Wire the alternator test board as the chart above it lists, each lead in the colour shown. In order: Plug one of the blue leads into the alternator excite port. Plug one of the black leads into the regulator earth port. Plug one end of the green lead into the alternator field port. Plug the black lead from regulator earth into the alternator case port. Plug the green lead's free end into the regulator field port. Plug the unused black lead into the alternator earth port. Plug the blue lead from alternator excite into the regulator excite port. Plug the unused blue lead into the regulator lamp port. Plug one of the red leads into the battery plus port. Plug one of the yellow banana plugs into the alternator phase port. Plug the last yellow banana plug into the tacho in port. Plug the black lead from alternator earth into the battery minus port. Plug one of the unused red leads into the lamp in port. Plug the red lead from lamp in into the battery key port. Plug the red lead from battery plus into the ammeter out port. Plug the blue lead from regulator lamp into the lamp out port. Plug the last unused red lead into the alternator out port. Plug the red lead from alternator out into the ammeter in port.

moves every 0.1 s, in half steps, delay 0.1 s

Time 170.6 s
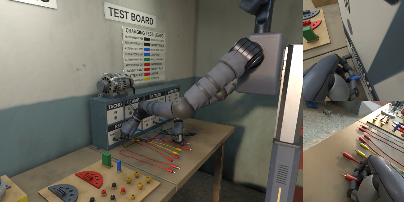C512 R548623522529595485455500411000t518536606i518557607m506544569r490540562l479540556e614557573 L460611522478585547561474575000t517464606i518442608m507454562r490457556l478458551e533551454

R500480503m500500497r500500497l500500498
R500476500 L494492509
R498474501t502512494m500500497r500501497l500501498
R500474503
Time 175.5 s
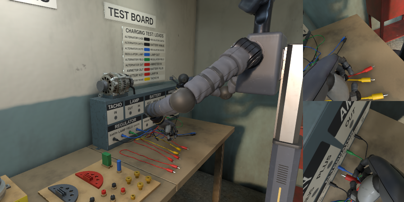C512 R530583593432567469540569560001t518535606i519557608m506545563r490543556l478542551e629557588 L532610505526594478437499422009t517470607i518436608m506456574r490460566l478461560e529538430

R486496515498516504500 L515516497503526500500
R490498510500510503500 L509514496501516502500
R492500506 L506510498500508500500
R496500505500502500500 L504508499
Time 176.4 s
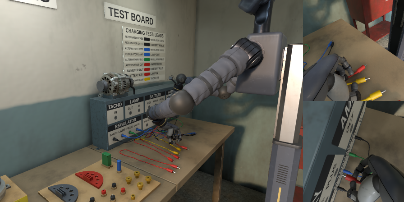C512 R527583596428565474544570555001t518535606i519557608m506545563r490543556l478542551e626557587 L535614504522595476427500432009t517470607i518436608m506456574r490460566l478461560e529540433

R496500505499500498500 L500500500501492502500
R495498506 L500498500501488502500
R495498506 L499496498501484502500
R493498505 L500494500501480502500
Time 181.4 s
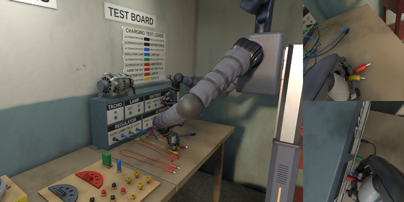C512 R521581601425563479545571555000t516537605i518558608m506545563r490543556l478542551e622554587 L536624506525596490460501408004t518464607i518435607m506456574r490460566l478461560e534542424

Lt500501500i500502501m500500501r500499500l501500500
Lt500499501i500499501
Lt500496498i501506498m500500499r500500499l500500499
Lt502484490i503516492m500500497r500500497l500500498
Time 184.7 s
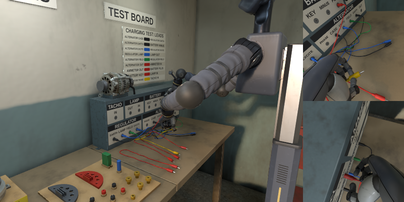C512 R527570601428565476542568560009t517531606i518565607m506544570r490541562l478540555e625553592 L530597516532595506539493408000t519460605i518439607m506455563r490458556l478459551e532529414

R547440508511466488500r500500502l501498503e517476542 L477444548495434493500
R556442510512460486500r500500502 L475448549495434493500
R563450510515456487500m500500501r500500502l501499503 L475452552498434494500
R570458512516454489500r500500502e547472550 L473456555500434493500
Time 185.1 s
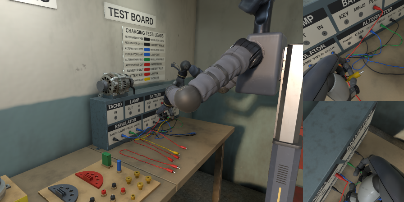C512 R539559602443574465528558576009t517530606i518564607m506544574r490541565l479538558e630547601 L525585527530593519576488437000t519460605i518439607m506455563r490458556l478459551e531536421

R574468515516454489500e563460563 L472460558500436493500
R576480515518456490500e577450568 L472470561499436496500
R579492516519456492500e586458557 L471480564499436496500
R582500516518456495500e588472539 L468492566501436494500
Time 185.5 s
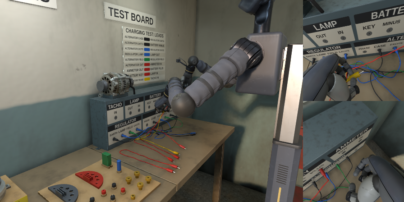C512 R556554605461583460505546589009t517530607i518564607m506544574r490541566l479539559e645539614 L518579541522592532596484479000t519460605i518439607m506455563r490458556l478459551e530545440

R581506514518456495500e590480528 L467504564503436493500
R579510516519458496500 L469522561503436493500
R578514514519458496500 L472538554504436495500
R578518514520458498500 L474550547503436498500
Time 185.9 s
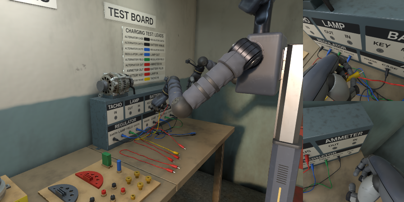C512 R574557609477590462477533592009t517530607i518564607m506544574r490541566l479539559e666534619 L511582554509591541595479525000t519460605i518439607m506455563r490458556l478459551e535552462

R577520517522458500500 L479560539503436498500
R577520517521458502500 L483566531505438497500
R578520514519458503500 L486570525506442498500e539512566
R578518514519458506500 L487570519504452499500
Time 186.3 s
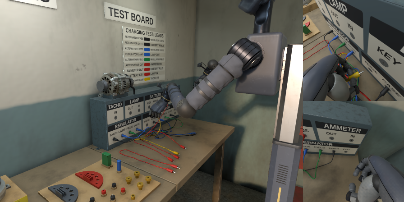C512 R591561612486595471449518584009t517530607i518564607m506544574r490541566l479539559e690523618 L506596562491589545574476563000t519460605i518439607m506455563r490458556l478459551e543557478

R577514512519460506500 L489568515503462500500
R570508512517462507500 L492562510503474500500
R560504509516466509500 L493552507502484499500
R549500507512474506500 L493542505
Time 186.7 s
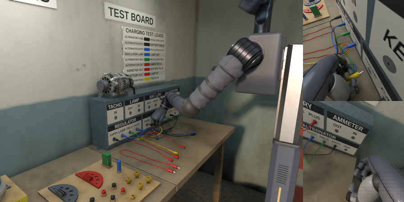C512 R607564616488597481426505567009t517530607i518564607m506544574r490541566l479539559e709496614 L504609565482588543559474577000t519460605i518439607m506455563r490458556l478459551e549557486

R538496505508482504500 L495534503
R525496504502490503500 L496524501
R517498503501496502500 L498514501
hold
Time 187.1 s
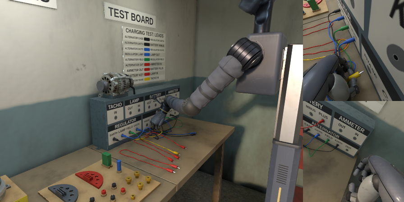C512 R613563617488598483420500561009t517530607i518564607m506544574r490541566l479539559e711481611 L503614565482588543558474577000t519460605i518440607m506455563r490458556l478459551e550557488

hold
hold
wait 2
L502500496
hold
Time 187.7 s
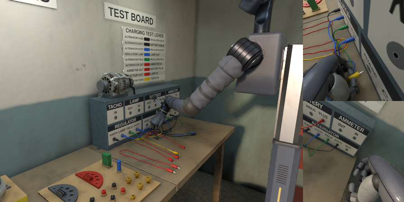C512 R613563617488598483420500561009t517530607i518564607m506544574r490541566l479539559e711481611 L503614565482588543558474577000t519460605i518440607m506455563r490458556l478459551e550558488

L500500497
hold
hold
hold
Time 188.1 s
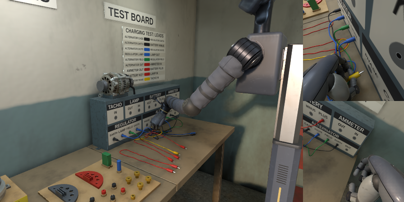C512 R613563617488598483420500561009t517530607i518564607m506544574r490541566l479539559e711481611 L503614565482588543558474577000t519460605i518440607m506455563r490458556l478459551e550558488

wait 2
L497498502501500502500
L493494505
L493494507501500502500
L493496507
L492496506
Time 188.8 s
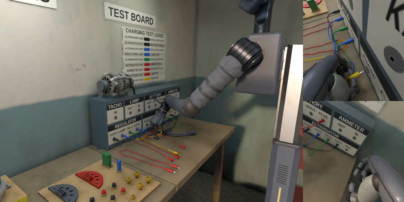C512 R613563617488598483420500561009t517530607i518564607m506544574r490541566l479539559e711481611 L502613566482588544559474577000t519460605i518439607m506455563r490458556l478459551e550557489

L492498506
L492498506501500502500
L491496504502500503500
L491492504503498505500
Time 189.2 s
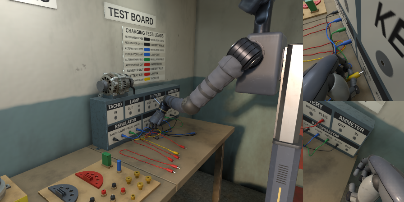C512 R613563617488598483420500561009t517530607i518564607m506544574r490541566l479539559e711481611 L500613567481587544559474577000t519460605i518439607m506455563r490458556l478459551e550556490

L491490504505498507500
L489490508505498507500
L486492512505498507500
L483492517
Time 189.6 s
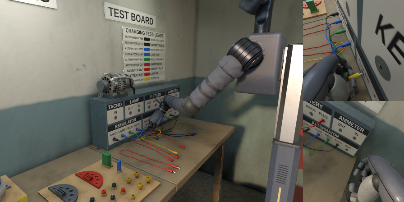C512 R613563616488598483420500561009t517530607i518564607m506544574r490541566l479539559e711481611 L498612568476586546558475577000t517460605i518439608m506455563r490458556l478459551e550556490

L483492517504500502500t505475480i506526480r500499499l500499500
L481492518e489484512
L483494517
hold
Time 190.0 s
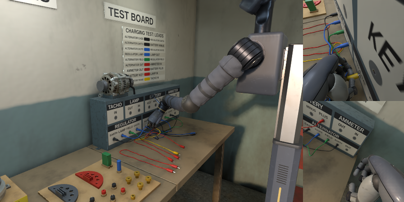C512 R613563616488598484420500561009t517530607i518564607m506544574r490541566l479539559e711481611 L497611569475585547558474577000t514459605i518438608m506455563r490457556l478458551e549554492

L489498512501502502500
hold
hold
R496502501500496500500 L497496507t507478484i506525483m500500501r500500501
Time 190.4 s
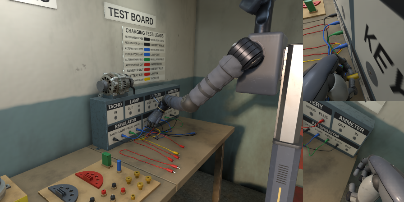C512 R613563616488598483420500561009t517530607i518564607m506544574r490541566l479539559e711481611 L496611569475585547558474577000t514459605i518438608m506455563r490457556l478458551e549554492

R493504497500492500500 L502496503t505490493i503516491m500501505r500501504l501502502
R490508492500486500500 L504498502t504504500i501503498m500499507r500502508l501501505
R489510488500480500500 L504496502t502510502i499498499m500501509r500501505l501502505
R486512483500472500500 L502492503t500511503i497497499m500501507l500501504
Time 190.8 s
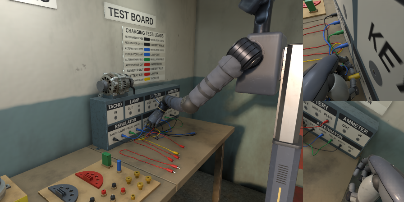C512 R611564615489598483415500552009t517530607i518564607m506544574r490541566l479539559e710483612 L497611569475584547559474577002t518464606i519438608m506456570r490459562l479460555e549555491

R482516478500466500500 L503492500t499508501i498498499m500501504r500500502l500501503
R477518470500458500500 L503488498t500502499l500500504
R472520466500454500500 L504482495t500499499i498500499r500500502l500500502
R468522461503452500500 L504474492500504500500r500500502l500500501
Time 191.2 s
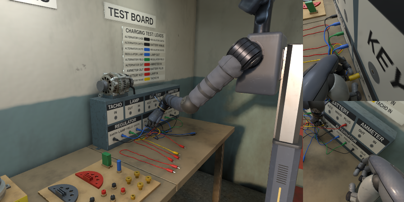C512 R607568609495598480403501526009t517530607i518564607m506544574r490541566l479539559e709496614 L498608569475584548559474577009t517470606i518435607m506457574r490459564l478461559e548555489

R467524460503450500500 L506468488498510501500i500501500
R466524458503450500500 L507462485497518500500r500501501l501500500
R465524456501450502500 L509456482497528500500
R465524456501450502500 L509452474497540500500
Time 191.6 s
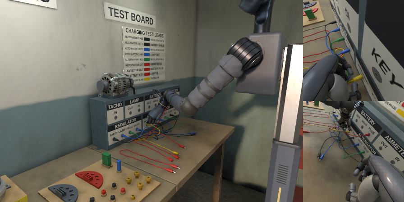C512 R600574600502598481401500489009t517530607i518564607m506544574r490541566l479539559e702519614 L500600566481585549568475569008t517470606i518436607m506457574r490460566l479461559e545556482

R465524456503450500500 L513450469496548501500e462494424
R466524455503450500500 L515450465495556503500e457486418
R466524455503452500500 L515454463495562503500e460482411
R466526458501452502500 L516460457495564503500e465476408
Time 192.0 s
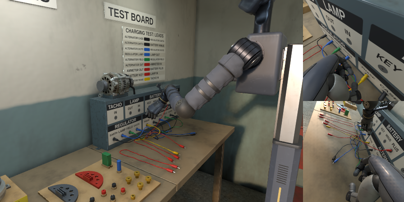C512 R593579590508598484411500454009t517530607i518564607m506544574r490541566l479539559e688534614 L503590559500587550591479537008t517470606i518436607m506457574r490460566l479461559e537554465

R466526458500450500500 L517466451495564503500e468470405
R467526457500450500500 L519474447497566502500e473466405
R467526457501452502500 L521480446498566504500e477462404
R467526457501452502500 L522486444499564506500e482456408
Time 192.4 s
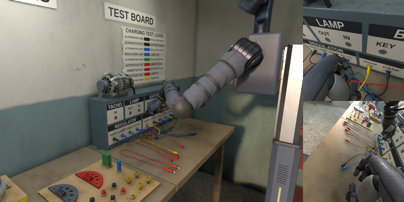C512 R586585582513598488434499425009t517530607i518564607m506544574r490541566l479539559e671543613 L508584548520589542598482491008t517470606i518436607m506457574r490460566l479461559e531547444

R467526457501452502500 L522494444499564506500
R467528457501452502500 L522502444499564506500
R469530458501452502500 L520508445499564506500
R469530458501452502500 L520514445499564506500
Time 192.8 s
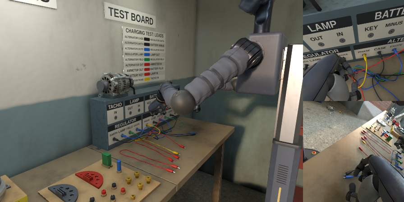C512 R579591572515599494465499406009t517530607i518564607m506544574r490541566l479539559e654548609 L514584535533590528584486447008t517470606i518436607m506457574r490460566l479461559e529537427

R471530459501452502500 L518516446501564504500
R471532459501452502500 L519520447501564504500
R473534461501450502500 L519522447502564506500
R473536461500450503500 L521528449503566505500
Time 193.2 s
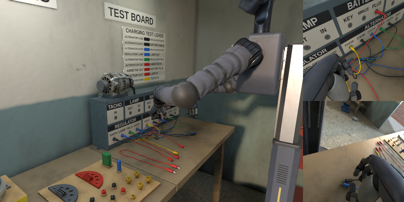C512 R573598564515599500501500400009t517530607i518564607m506544574r490541566l479539559e638550603 L518588523538592512551489415008t517470606i518436607m506457574r490460566l479461559e529529419

R475538464500452503500 L519530450503566505500
R479538466501456502500 L520532452503564505500
R482536471500460500500 L521534454503564505500
R487534478500466500500 L522536455505566504500
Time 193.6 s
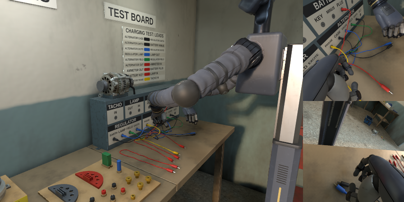C512 R568606557514599505534500406009t517530607i518564607m506544574r490541566l479539559e624550594 L522595512537593496507493400008t517470606i518436607m506457574r490460566l479461559e530529417

R491530484500472503500 L521536456507566503500
R496526491500480503500 L519540457506564501500
R499522496500486500500 L520540462504564502500
R499514498 L519540465504562502500
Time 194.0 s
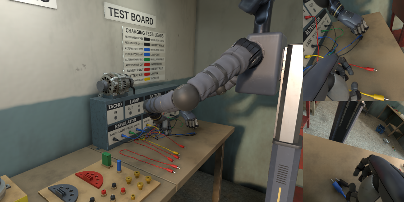C512 R566612554512599507549500413009t517530607i518564607m506544574r490541566l479539559e619550589 L526604502531594484460497408008t517470606i518436607m506457574r490460566l479461559e530534421

R499508498 L515536470506556501500
L512534475504548499500
L511530480503538500500e494508523
L510524486503528500500
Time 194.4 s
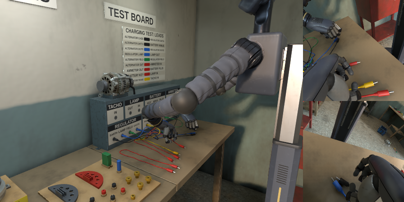C512 R566613554512599507550500413009t517530607i518564607m506544574r490541566l479539559e618550589 L529611496523594477431500428008t517470606i518436607m506457574r490460566l479461559e529537427

L506518488501518502500
L504514492500508500500
L502508496
hold
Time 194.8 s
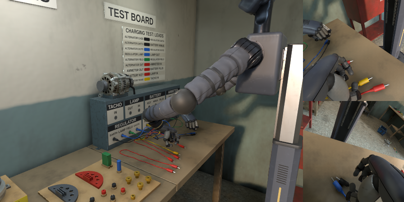C512 R566613554512599507550500413009t517530607i518564607m506544574r490541566l479539559e618550589 L530614494521595476425500434008t517470606i518436607m506457574r490460566l479461559e530538428

hold
L500500500
hold
L502502499
R496504498 L503510498500502500500
R492506496500502500500 L504518495500504500500
R489510495 L505526494500506500500
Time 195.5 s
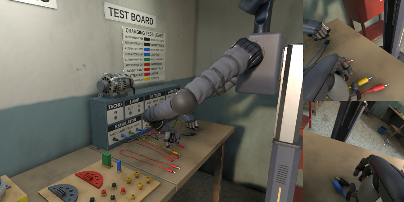C512 R566614554512599507549499413009t517530607i518564607m506544574r490541566l479539559e618551588 L530616494521595476424500435008t517470606i518436607m506457574r490460566l479461559e530539428

R488516496501504502500 L507530493
R485524496501504502500 L507530493498502501500
R485530496500504500500 L507526493498502501500
R488530496500504500500 L504518495
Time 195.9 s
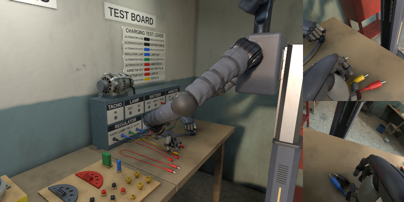C512 R563618553512599507547500412009t517530607i518564607m506544574r490541566l479539559e615551584 L531622492520595475423500437008t517470606i518436607m506457574r490460566l479461559e531542430

R493526497 L502512496t500497500i500504500
R497520500501502502500 L502506499t500496500
R501514502 Lt500496500i501505500
R508506504 Li501505500
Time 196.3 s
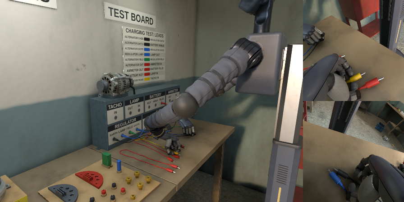C512 R561623553512599507545500411009t517530607i518564607m506544574r490541566l479539559e614551582 L532624492520595474422499437004t518468606i518439608m506457574r490460566l479461559e532542430

R513502505 Li501505500
R517502507 Lt500497498i500504498
R518502509 Lt502485492i503514491m500500497r500499498l500500498
R518502509 Lt503475484i505522483r500500497
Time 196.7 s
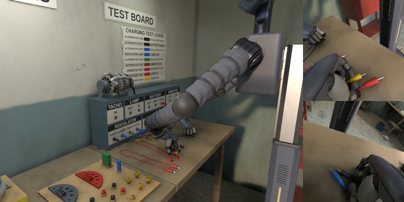C512 R564624554512599507545501411009t517530607i518564607m506544574r490541566l479539559e617553584 L532624492520595474422499437001t518466606i518443608m506457574r490460566l479461559e532542430

R515500507t500504500i500496501e511498516 Lt504474482i506524481m500500497r500500497l501500497
Rt500505500 L500494500t503476484i505522484m500500497r500500497
Ri500495500 L500486500t502480488i504520487m500500497r500500497l501499498
R502500499i501494500 L500478500t502484491i504517490m500500497r500500497l500500498
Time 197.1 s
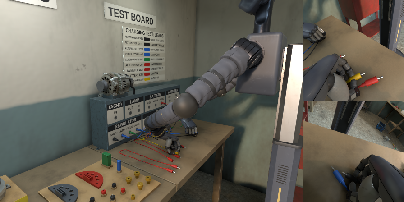C512 R567624555512599507545501411003t517534607i518561608m506544574r490541566l479539559e619552586 L532623492520595474422499437000t518464605i519443607m507457570r490460562l479461556e531542429

Rt500499500i500499500 L500474500t501488494i502513493m500500497r500500497l500500498
Rt501509495i502490494m500500499r500500498l500501499 L500472500m500500497l500500498
Rt503520487i505480486m500500497r500500497l500500498 L500474500m500500497r500499497l500499498
Rt504527481i506475480l501500497 L500484500
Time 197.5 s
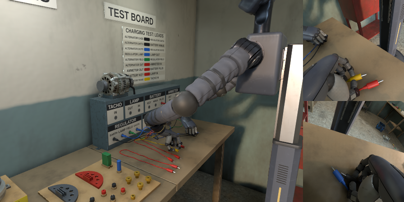C512 R567624555512599507545501411000t517535606i519557607m506544573r490541565l479539559e619552587 L532618492520595475422499437000t517464606i521443608m507457566r490460559l479460553e531539427

Ri506476481m500500497r500500497l501500497 Lt503487493m500499498l500499498
R500494500t504525483m500500497r500500497
R500486500m500500497l500500498 Lr500499499l500499499
R500478500t504525482i506475481m500500497r500500497l500500498
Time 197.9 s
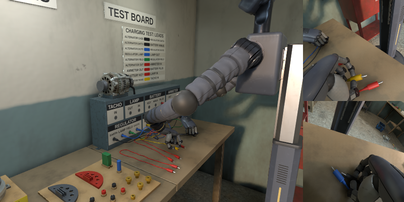C512 R567623555512599507545501411000t518537605i519557607m506544569r491541562l479539556e619552587 L532617492520595474422499437000t517464606i522444608m507456563r490459557l478459551e531539427

R501476502
R501474502m500500497r499500497l500501498 Lm500499499r499498499
R500474500
R499482498m500500497r500501498l500501498
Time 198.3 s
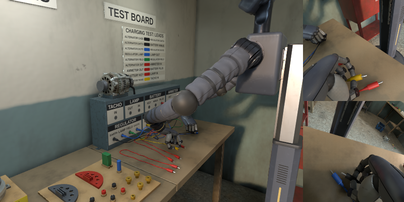C512 R567618555512599507545501411000t518537605i518557608m507544566r490540559l479540553e620551589 L532617492520595474422499437000t517464606i522444608m507455563r490457556l478458551e531539427

hold
hold
Rm500501499r499501499l500501499
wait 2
Rr500501499 L501498502
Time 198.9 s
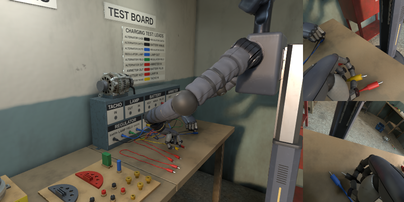C512 R567616555512599507545501411000t518537605i518557608m507545563r490542556l478541551e620551589 L532617492520595474422499437000t517464606i522444608m507455562r490457556l478458551e531539427

hold
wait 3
R500498500500502500500 L500498500500498500500
R500496500500508500500 L500496500500494500500
R498492501502516499500 L497492500500488500500
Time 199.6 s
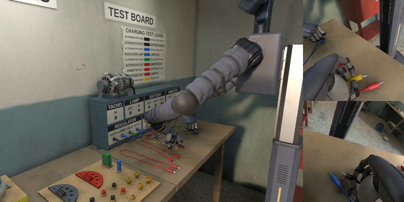C512 R567616555512599507544501410000t518537605i518557608m507545563r490543556l478541551e620551590 L532616492520595475423499436000t517464606i522444608m507455562r490457556l478458551e531539426

R497488502504522499500 L494490502500482500500
R495484503504530499500 L491486501498476501500
R493482505504536499500 L488482501498470501500t504487492
R490478507507546500500 L486478500498464501500
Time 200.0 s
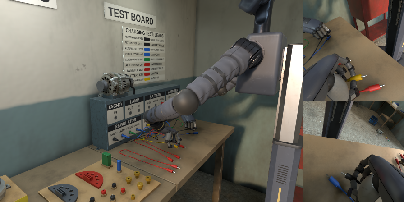C512 R566613556514599507526503404000t518537605i518557608m507545563r490543556l478541551e624552592 L530614492523594477433499426000t517464606i522444608m507455562r490457556l478458551e531536422

R487472506509552499500 L483476500496458501500
R489468508508558497500 L477474502496454501500
R486464508507562495500 L474474501497450500500e504466463
R484462509508564494500 L470472502497450500500
